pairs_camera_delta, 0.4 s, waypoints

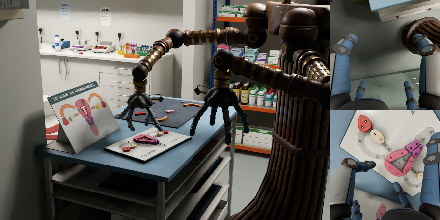R -131 81 2149, -2 96 29, -66 21 -73, 81, tips 0 -50 179, 142 0 161, 0 51 179, -145 0 159. L 216 81 1624, -1 96 29, -16 -29 95, 195, tips 0 110 179, 110 0 179, 0 -110 179, -110 0 179. Base. Camera 774, 1 -96 -29

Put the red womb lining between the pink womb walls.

R: position x=-6 y=-40 z=+111 rotation rx=-0.5 ry=+14.8 rz=+4.0 grip=-25 thumb thumb_x=+0 thumb_y=+9 thumb_z=-3 index index_x=+2 index_y=+0 index_z=-2 middle middle_x=+0 middle_y=-13 middle_z=-4 ring ring_x=+0 ring_y=+0 ring_z=-1 | L: position x=+0 y=-1 z=+1 rotation rx=-0.1 ry=+0.0 rz=+0.0 | base forward=+0 left=+0 turn_left=+0.0
